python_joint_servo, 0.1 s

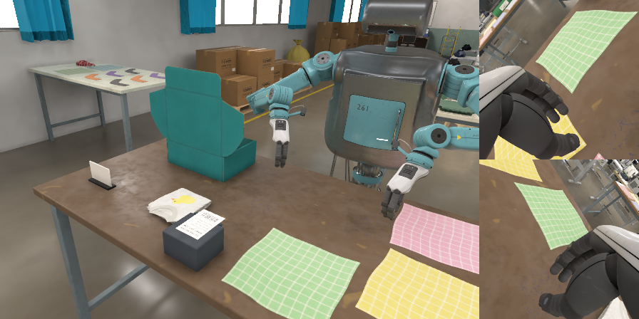R joints 51 46 -42 114 52 -76 21, 510 -194 943, 0 0 -100, 88 47 0, 28, tips 15 26 124, 21 69 125, 4 69 125. L joints 73 45 -76 106 45 -66 51, 549 173 910, 0 0 -100, -97 22 0, 28, tips 15 -26 124, 21 -69 125, 4 -69 125. Torso joints 301. Base. Camera 1413 230 1395, -76 -50 -42, -56 83 3
right.servo_j([0.887, 0.800, -0.733, 1.992, 0.899, -1.331, 0.372])
right.gripper.move(0.028)
right.move_thumb(0.015, 0.026, 0.124)
right.move_index(0.021, 0.069, 0.125)
right.move_middle(0.004, 0.069, 0.125)
left.servo_j([1.276, 0.785, -1.329, 1.843, 0.782, -1.149, 0.895])
left.gripper.move(0.028)
left.move_thumb(0.015, -0.026, 0.124)
left.move_index(0.021, -0.069, 0.125)
left.move_middle(0.004, -0.069, 0.125)
torso.move(0.301)
base.move(0.000, 0.000, 0.000)

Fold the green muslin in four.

right.servo_j([0.937, 0.651, -0.794, 1.839, 0.778, -1.333, 0.419])
right.gripper.move(0.027)
right.move_index(0.021, 0.068, 0.125)
left.servo_j([1.285, 0.697, -1.339, 1.726, 0.766, -1.138, 0.897])
left.move_index(0.021, -0.068, 0.125)
left.move_middle(0.004, -0.068, 0.125)
